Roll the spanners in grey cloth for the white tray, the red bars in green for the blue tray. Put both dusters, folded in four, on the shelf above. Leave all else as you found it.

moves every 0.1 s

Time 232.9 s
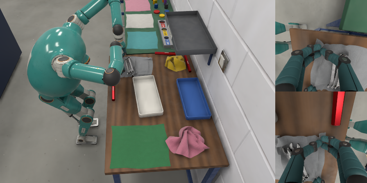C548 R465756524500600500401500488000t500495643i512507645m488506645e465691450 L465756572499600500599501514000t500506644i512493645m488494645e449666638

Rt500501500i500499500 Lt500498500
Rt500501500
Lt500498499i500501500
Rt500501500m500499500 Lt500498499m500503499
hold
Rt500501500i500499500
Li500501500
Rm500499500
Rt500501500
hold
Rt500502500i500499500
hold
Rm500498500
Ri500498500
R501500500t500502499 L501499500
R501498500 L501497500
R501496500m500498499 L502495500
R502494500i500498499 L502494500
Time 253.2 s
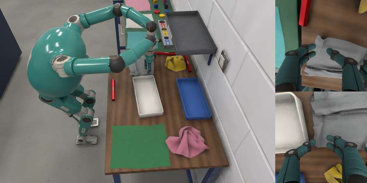C548 R517747528497600502492498600028t500477645i512522647m488522647e471685469 L520747570497600502517503402029t500523646i512478647m488478647e464684616

R505499499497516496500 L507499499497514497500
R503501500499510498500 L504501499498509498500
L502500500
R500500500500500500500
hold
R500500500t500501500i500499500m500499500 L500501500m500501500
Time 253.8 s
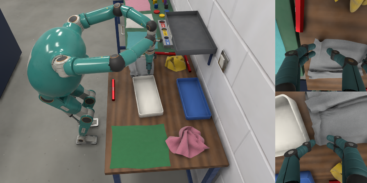C548 R518747528500600500504500600029t500476645i512523647m488523647e471684469 L522747570500600500506500400029t500524646i512477647m488477647e464685617

R504504502500502500500 L502504500501498500500
R509507504501505500500t500500501 L505508500501496500500t500499500i500501500
R511510505501506500500t500503499i500497499m500497499 L507510500501494500500m500501500
R512510506501506500500t500501500i500499500m500499500 L507511500501494500500
R508508504501505500500 L504509500501496500500t500499500i500501500
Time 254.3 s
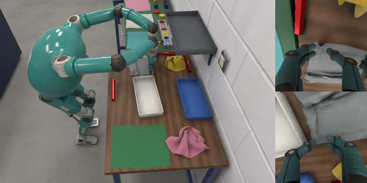C548 R522751530500600501512499599025t500478645i512521646m488521646e472687473 L524751570500600502514502401027t500523646i512478647m488478647e465687614

R503507502 L502508500
R501506500 L501507500
R500506500 L500507500
R500506500 L500506500
R500506500 L500506500
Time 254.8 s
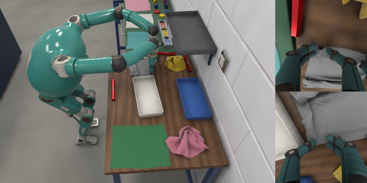C548 R523754530500600502514498599026t500478645i512521647m488521647e473689474 L525755570500600502515502401026t500522646i512479647m488479647e466689614

R500504500
hold
Lt500501500
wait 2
R500502501t500504499i500497499m500497499 L500503500t500496499i500504499m500504499
R500503502t500508497i500494498m500494498 L500503499t500492498i500507498m500507498
R501503502t500511497i500492498m500492498 L500503498t500489497i500509498m500509498
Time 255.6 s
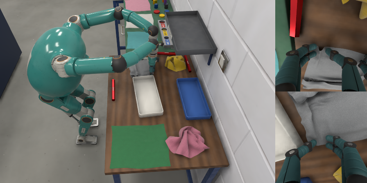C548 R523755530500600502514498599021t500481644i512519646m488519646e473690474 L525756569500600502515502401020t500518644i512482646m488482646e466689614

R501502502i500493498m500493498 Li500507498m500507498
R501501501t500505499i500494499m500494499 L501502499t500493498i500505499m500505499
R500501501t500504499i500495499m500495499 L501501498t500495499i500504499m500504499
R500501502t500503499 Lm500503500
R500500502t500503500i500497500m500496500 L500500498t500497500i500503500m500503500
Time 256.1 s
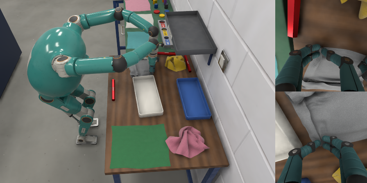C548 R523756531500600502514498599003t500491642i512511644m488511644e473690475 L525756569500600502515502401001t500508642i512490644m488490644e466690613

R501500502t500503500i500497500 L500500498i500503500m500503500
R501500502m500497500 L500500497t500497500i500503500m500503500
Rt500503500i500497500m500497500 Li500503500m500503500
Ri500497500m500497500 Lt500497499i500503499
Rt500503499i500497499 Lt500497499m500503499
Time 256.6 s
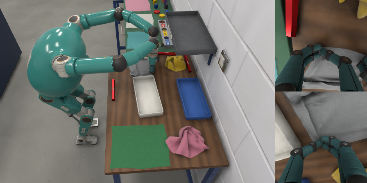C548 R524756532500600502514498599000t500493642i512508644m488508644e473690476 L525756568500600502515502401000t500506642i512492644m488493644e466690612

Rt500503499i500497499m500497499 Lt500498500i500502500m500502500
Rt500501500i500498500m500498500 Lt500499500i500501500m500501500
Rt500500501i500499500m500500501 Lt500500501m500500501
hold
Rt500501500m500499500 Lm500501500
Ri500498500 Lt500499500i500502500
hold
hold
Rt500502500m500498500 Lm500502500
Lt500498500
hold
Ri500497499 Li500503499
Rt500502499 Lm500502499
Lt500498499
Rm500497499
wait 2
R499499500m500498499 L500498500
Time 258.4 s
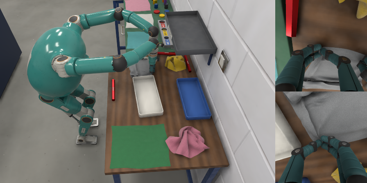C548 R524755532500600502514498599000t500493644i512507645m488506645e473690476 L525756568500600502515502401000t500506644i512493645m488493645e466690612

R499495500499499499500 L499494500
R499493501 L498491500499500499500
R499492501 L498490501
R499492501 L498490501499501499500
R499491501499499499500 L498490500499501499500
